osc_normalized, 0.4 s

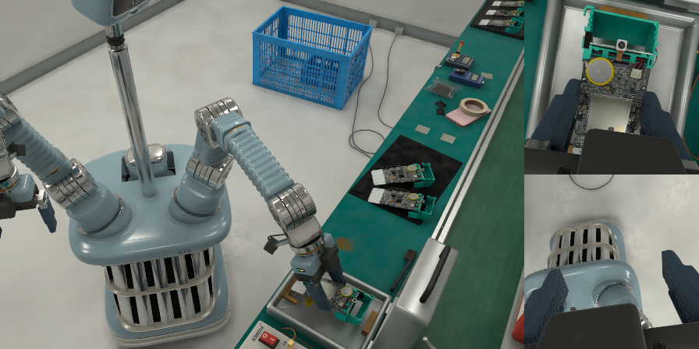R 424 -203 170, 0 0 -100, 0 -100 0, 94. L 622 388 56, 34 34 -88, 70 -71 0, 59. Camera 1104 127 894, -70 16 -69, 21 98 1

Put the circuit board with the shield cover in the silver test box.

[0.000, 0.000, 0.000, 0.000, 0.000, 0.000, -1.00, 0.003, -0.002, -0.109, -0.004, 0.003, 0.008, -0.05]
